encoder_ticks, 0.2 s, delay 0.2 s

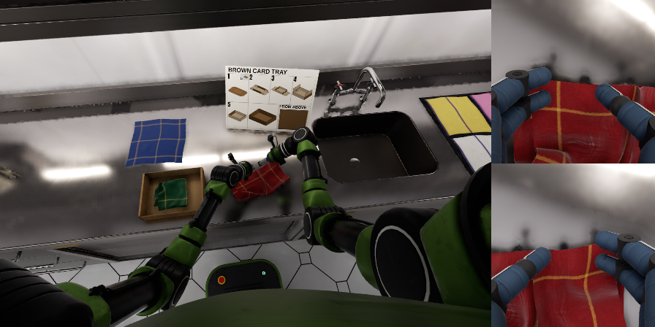R joints 10 14 70 49 -95 49, 577 -179 51, 30 24 -92, 40 -91 -11, 40, tips 0 -29 145, 12 28 147, -12 28 146. L joints -31 4 83 22 -41 126, 524 -51 47, 32 2 -95, 36 -93 11, 40, tips 0 29 145, 12 -28 146, -12 -28 146. Torso joints 840. Base. Camera 99 -11 928, 48 -7 -88, -15 -99 0
2157,2205,2841,2609,972,2601,40,0,-29,145,12,28,147,-12,28,146,1692,2093,2987,2301,1578,3486,40,0,29,145,12,-28,146,-12,-28,146,840,0,0,2048

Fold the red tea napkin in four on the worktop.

2155,2212,2805,2608,992,2580,39,0,-29,145,12,28,147,-12,28,146,1690,2096,2964,2298,1600,3483,40,0,30,145,12,-28,146,-12,-28,146,840,0,0,2048
